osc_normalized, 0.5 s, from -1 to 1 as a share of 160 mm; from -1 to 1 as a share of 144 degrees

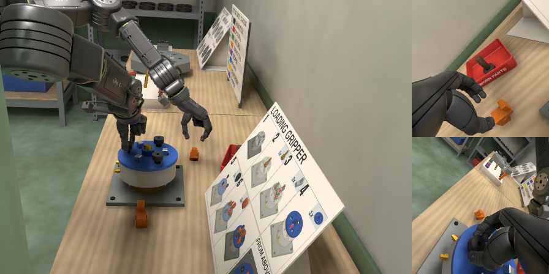R 442 4 980, 1 -1 -100, 11 99 -1, 21, tips 12 22 104, 20 56 105, 5 55 105, -8 36 47, -18 35 43. L 622 158 936, 0 1 -100, -100 9 0, 32, tips 13 -17 104, 20 -61 105, 6 -62 105, -8 -34 56, -18 -33 50. Base. Camera 538 -916 1447, 10 90 -43, 99 -8 7

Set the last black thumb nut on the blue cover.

[-0.003, -0.005, -0.007, 0.001, 0.003, -0.175, 0.86, 0.000, 0.000, 0.000, 0.000, 0.000, 0.000, 0.000, 0.000, 0.000, 0.000, 0.000, 0.000, 0.000, 0.000, 0.000, 0.006, -0.002, -0.004, -0.001, 0.000, -0.001, 0.20, 0.000, 0.000, 0.000, 0.000, 0.000, 0.000, 0.000, 0.000, 0.000, 0.000, 0.000, 0.000, 0.000, 0.000, 0.000, 0.000, 0.000, 0.000]
